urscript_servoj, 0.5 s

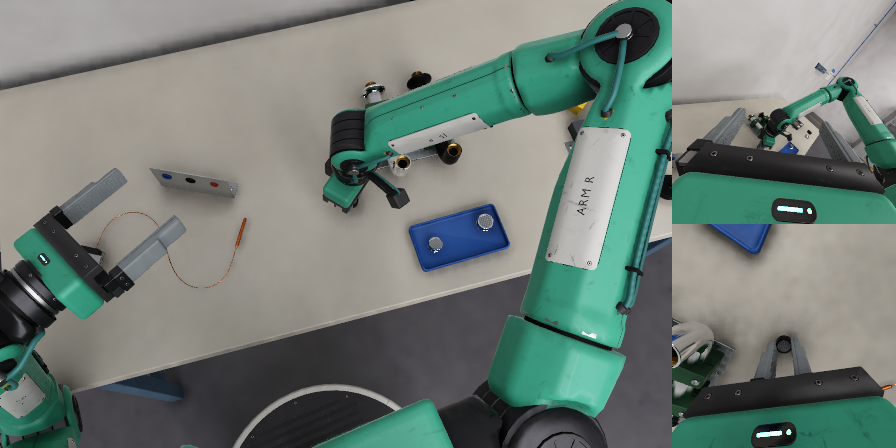R joints -66 140 38 115 -86 50 -150, 503 -246 19, -1 1 -100, -58 82 1, 21. L joints 38 12 -12 142 -117 79 27, 446 32 388, 42 -91 -9, -83 -42 36, 110. Torso joints 650. Camera 153 -76 963, 31 -13 -94, -38 -92 0
servoj([-1.1467, 2.4435, 0.6606, 2.0107, -1.4999, 0.8755, -2.6231]) # right
rq_move(206) # right
servoj([0.6695, 0.2113, -0.2138, 2.4718, -2.0443, 1.3772, 0.4741]) # left
rq_move(0) # left
set_torso([0.650])

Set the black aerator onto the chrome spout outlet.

servoj([-1.0858, 2.4139, 0.6871, 2.0345, -1.4439, 0.9354, -2.6235]) # right
rq_move(230) # right
servoj([0.6655, 0.2115, -0.2143, 2.4731, -2.0453, 1.3757, 0.4719]) # left
set_torso([0.651])
